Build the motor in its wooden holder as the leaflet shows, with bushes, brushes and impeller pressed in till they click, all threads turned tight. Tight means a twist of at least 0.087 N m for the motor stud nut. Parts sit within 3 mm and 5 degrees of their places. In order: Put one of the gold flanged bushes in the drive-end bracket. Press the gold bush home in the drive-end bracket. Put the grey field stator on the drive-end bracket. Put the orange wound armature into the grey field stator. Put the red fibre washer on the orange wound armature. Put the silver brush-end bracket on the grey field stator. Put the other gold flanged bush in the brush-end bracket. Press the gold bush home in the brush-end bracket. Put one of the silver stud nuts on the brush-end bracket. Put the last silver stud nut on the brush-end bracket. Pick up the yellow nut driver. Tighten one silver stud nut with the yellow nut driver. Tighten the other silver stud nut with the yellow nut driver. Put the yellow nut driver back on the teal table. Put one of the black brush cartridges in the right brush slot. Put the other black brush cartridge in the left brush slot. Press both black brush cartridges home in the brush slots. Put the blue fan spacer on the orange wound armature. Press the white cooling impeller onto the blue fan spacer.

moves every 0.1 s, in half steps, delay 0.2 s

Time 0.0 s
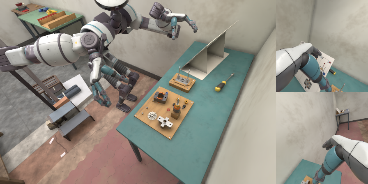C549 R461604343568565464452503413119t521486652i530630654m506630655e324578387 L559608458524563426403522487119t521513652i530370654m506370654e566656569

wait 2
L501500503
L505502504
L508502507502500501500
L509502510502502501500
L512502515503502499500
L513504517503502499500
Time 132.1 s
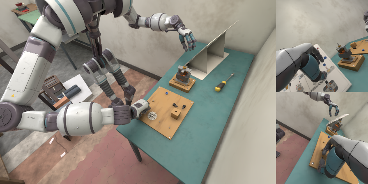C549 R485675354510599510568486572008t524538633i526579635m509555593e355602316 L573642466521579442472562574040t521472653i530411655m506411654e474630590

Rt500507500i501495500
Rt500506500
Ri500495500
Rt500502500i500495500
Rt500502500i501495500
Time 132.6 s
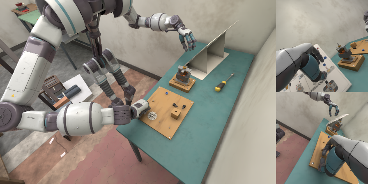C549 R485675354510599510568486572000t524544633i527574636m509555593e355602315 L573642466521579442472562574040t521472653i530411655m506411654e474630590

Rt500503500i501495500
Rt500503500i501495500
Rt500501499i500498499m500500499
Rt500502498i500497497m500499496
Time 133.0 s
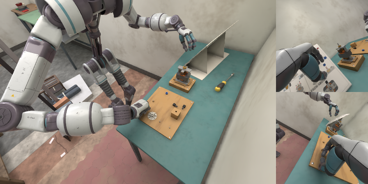C549 R485675354510599510568486572000t524545634i527570636m509555593e355602315 L573642466521579442472562574040t521472653i530411655m506411654e474630590

hold
Rt501505498i501496498m500500496
Rm500500496
hold
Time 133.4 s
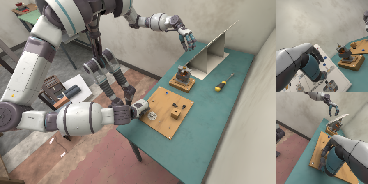C549 R485675354510599510568486572000t524545633i527569635m509554590e355602315 L573642466521579442472562574040t521472653i530411655m506411654e474630590

Rm500500496
hold
R500496500m500500496
R500488500
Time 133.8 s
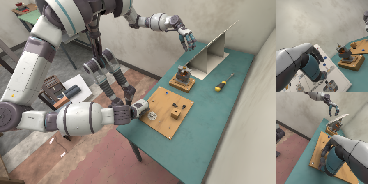C549 R485675354510599510568486572000t524545634i528569636m509554585e355602315 L573642466521579442472562574040t521472653i530411655m506411654e474630590

R504472502499500498500m500501497
R509450506496500498500
R518432515492500495500
R530422526486500492500
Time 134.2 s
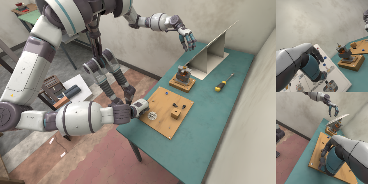C549 R485671354510599510568486572000t524545634i528569636m509555581e355600315 L573642466521579442472562574040t521472653i530411655m506411654e474630590

R545422538481500488500
R560426548480500482500e542506488
R570436553480500479500
R575446557483498480500
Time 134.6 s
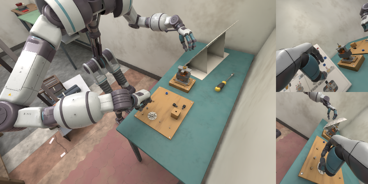C549 R492656359517599499567489573000t524545634i528569636m509555581e360599312 L573642466521579442472562574040t521472653i530411655m506411654e474630590

R580454561490498483500
R584460561494496487500
R586466560499496491500
R589470561500494493500
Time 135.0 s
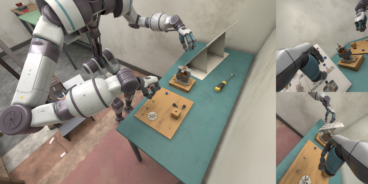C549 R508645371529595489565489575000t524545634i528569636m509555581e376608313 L573642466521579442472561574040t521472653i530411655m506411654e474630590

R589474561502494496500
R589478561506494501500
R591480561509494506500
R593482563511494514500
